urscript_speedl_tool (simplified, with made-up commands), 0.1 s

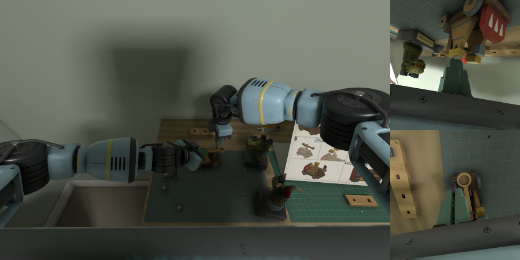R 94 541 444, 1 100 0, 19 -1 -98, 3. L 36 543 392, 62 58 53, -66 1 75, 0. Base. Camera 643, 0 73 68, 100 0 0

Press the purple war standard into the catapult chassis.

right: speedl(in_tool([-0.004, -0.002, 0.027, 0.00, 0.00, 0.00]), a=5)
right: rq_move(255)
left: speedl(in_tool([0.010, 0.000, 0.001, 0.00, 0.00, 0.00]), a=5)
left: rq_move(255)
set_base([0.000, 0.000, 0.00])
